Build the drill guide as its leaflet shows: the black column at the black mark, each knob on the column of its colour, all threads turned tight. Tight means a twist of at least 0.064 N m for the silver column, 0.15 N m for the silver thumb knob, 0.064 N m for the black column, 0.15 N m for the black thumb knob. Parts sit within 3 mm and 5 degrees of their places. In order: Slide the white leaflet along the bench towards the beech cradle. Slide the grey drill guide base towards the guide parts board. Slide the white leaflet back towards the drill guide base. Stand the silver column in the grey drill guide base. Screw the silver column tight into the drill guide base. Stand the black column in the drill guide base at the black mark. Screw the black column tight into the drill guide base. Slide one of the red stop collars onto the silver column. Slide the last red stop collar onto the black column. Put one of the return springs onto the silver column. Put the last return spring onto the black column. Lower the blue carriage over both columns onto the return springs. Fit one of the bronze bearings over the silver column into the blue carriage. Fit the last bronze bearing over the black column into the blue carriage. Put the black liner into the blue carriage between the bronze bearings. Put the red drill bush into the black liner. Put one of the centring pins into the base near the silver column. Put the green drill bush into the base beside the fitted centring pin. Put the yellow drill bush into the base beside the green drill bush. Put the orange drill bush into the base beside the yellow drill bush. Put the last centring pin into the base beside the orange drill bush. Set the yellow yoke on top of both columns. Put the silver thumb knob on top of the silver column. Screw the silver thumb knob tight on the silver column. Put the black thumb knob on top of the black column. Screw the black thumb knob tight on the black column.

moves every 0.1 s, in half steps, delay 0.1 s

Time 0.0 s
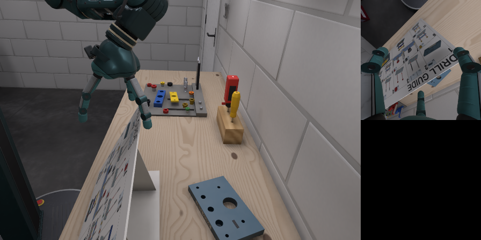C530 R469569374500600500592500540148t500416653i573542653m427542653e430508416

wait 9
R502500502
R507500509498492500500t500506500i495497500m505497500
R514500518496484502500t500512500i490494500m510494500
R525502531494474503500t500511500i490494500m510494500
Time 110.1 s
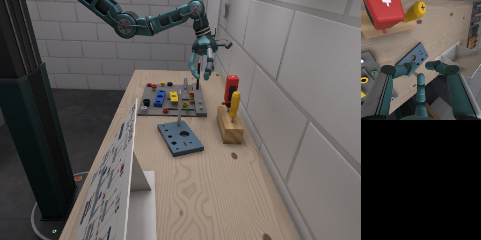C530 R527579471505576436445448435024t500480652i518510652m483510652e450541496

R531486542464430504500
R532484550464430504500
R534484556465430506500
R535484562465430506500
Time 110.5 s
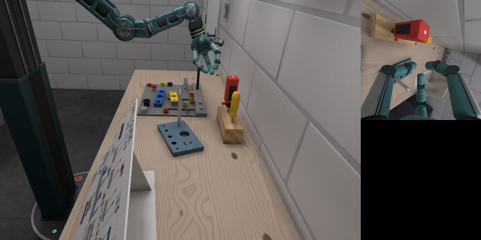C530 R534575480534560428478431431024t500480652i518510652m483510652e447544501

R535484568465430506500
R532484575463430507500
R527486580463430507500
R522488585465430506500
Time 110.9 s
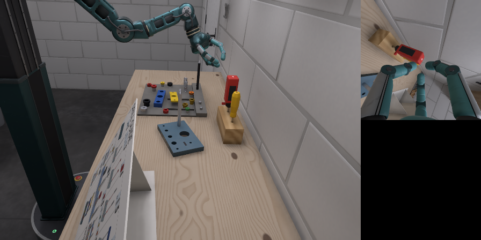C530 R542571495567545441514414451024t500480652i518510652m483510652e443547507

R519490590465430506500
R514494593463430507500
R510496596463432507500
R505498598463432507500
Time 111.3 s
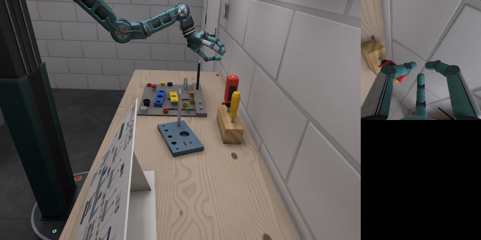C530 R546569519590536476536407495024t500480652i518510652m483510652e440549513

R498502597463430507500
R492506594463430507500
R485506592463432507500
R480508587461432507500
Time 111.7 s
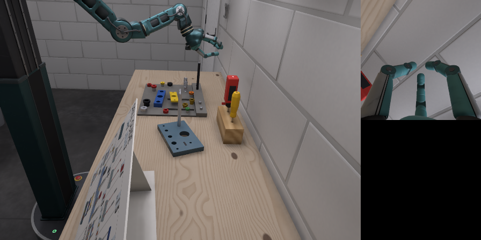C530 R545570541591539513531414540024t500480652i518510652m483510652e438549517

R477512584460430505500
R471514579460430505500
R468516571460432505500
R465516562460434505500
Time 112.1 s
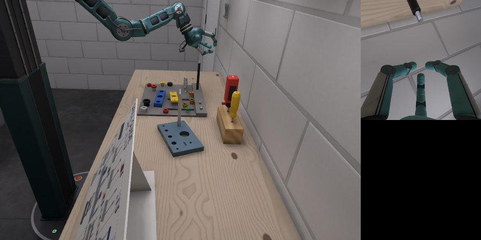C530 R538573559574552543505432573024t500480652i518510652m483510652e438548520

R462516556460432505500
R462514548460432505500
R464514537460432505500
R465512527460432503500
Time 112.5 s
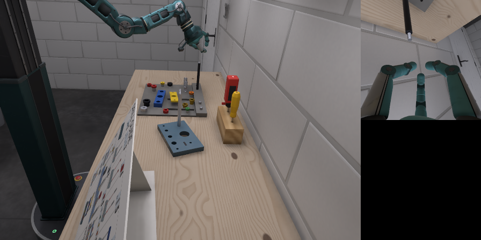C530 R529577570546569556466456583024t500480652i518510652m483510652e440545523

R469510518459432501500
R473506508457432502500
R478502501457432502500
R484498492457434500500
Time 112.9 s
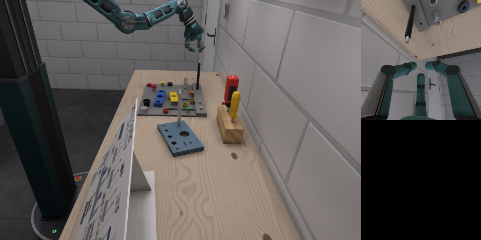C530 R523579572517587547428479566024t500480652i518510652m483510652e443541526

R492494485458434498500
R501486477458434498500
R508480471458434498500
R517476467460438497500
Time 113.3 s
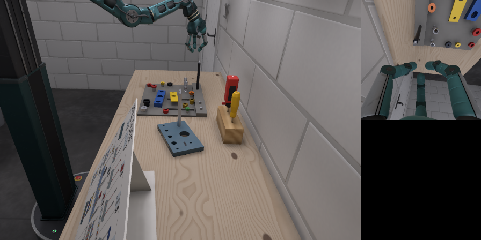C530 R522577567501598522404495526024t500480652i518510652m483510652e447534529

R521474468464446496500
R519476475472460496500
R512484483483474496500
R506494490491488498500
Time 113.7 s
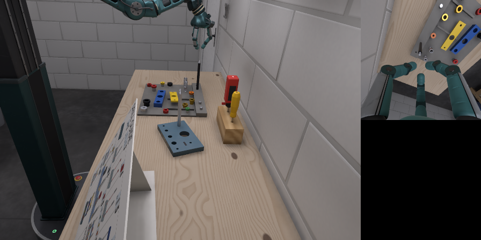C530 R526572561500600501400500496024t500480652i518510652m483510652e451528530

hold
hold
hold
R500504500
R500518500e500518500
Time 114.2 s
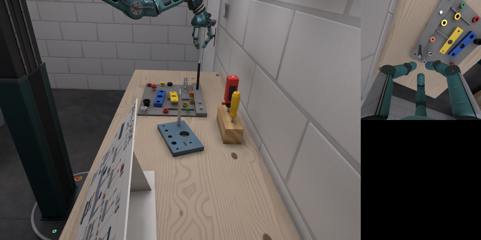C530 R526572560500600500400500494024t500480652i518510652m483510652e451528530

R500534500e500534500
R500542500e500542500
R502538501e500540500
R500526500e502532500
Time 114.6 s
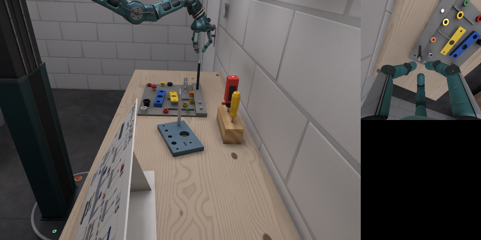C530 R526579560500600500400500494024t500480652i518510652m483510652e451534530

R500510500
hold
hold
hold
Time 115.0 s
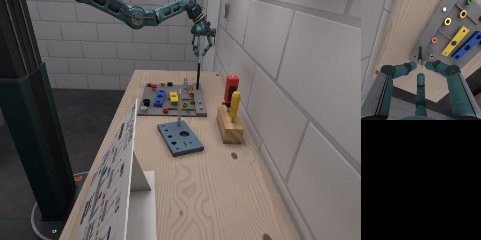C530 R526582560500600500400500494024t500480652i518510652m483510652e451538530

hold
R502514500
R504528499500498502500
R504548499
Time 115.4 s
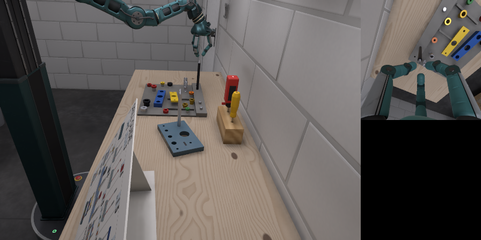C530 R526584560500600500400500494024t500480652i518510652m483510652e451538530

R504560501
R502562500
R500552500
R500538500
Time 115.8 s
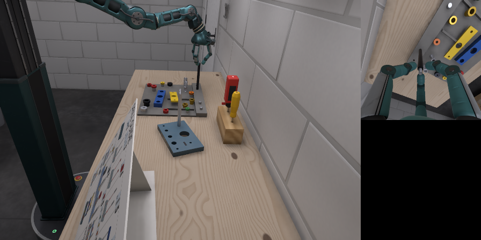C530 R527596560499600500400499494024t500480652i518510652m483510652e451538529

R500524500
hold
R500502500
hold
